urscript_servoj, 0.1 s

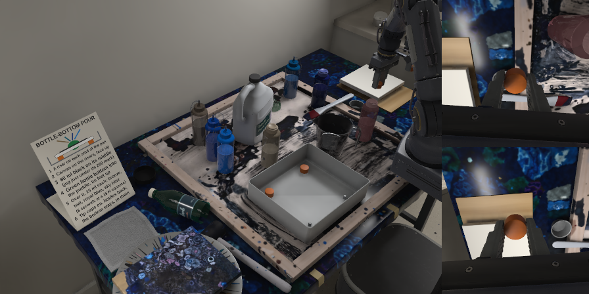R joints -3 20 -4 119 -27 44 16, 382 -237 986, 0 0 -100, -4 100 0, 28. L joints -40 51 -2 95 -19 48 49, 406 -70 962, 1 0 -100, 7 100 0, 28. Torso joints 582. Base. Camera -324 1295 1854, 59 -48 -64, -63 -77 0
servoj([-0.0491, 0.3423, -0.0782, 2.0773, -0.4727, 0.7688, 0.2820]) # right
rq_move(189) # right
servoj([-0.6979, 0.8827, -0.0387, 1.6617, -0.3345, 0.8402, 0.8579]) # left
rq_move(189) # left
set_torso([0.582])
set_base([0.000, 0.000, 0.0000])

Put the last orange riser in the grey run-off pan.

servoj([-0.1831, 0.3494, -0.0502, 2.0956, -0.4667, 0.8003, 0.4713]) # right
rq_move(220) # right
servoj([-0.6370, 0.7452, -0.0426, 1.7699, -0.3484, 0.8572, 0.7717]) # left
rq_move(221) # left
set_base([0.000, 0.000, 0.0001])
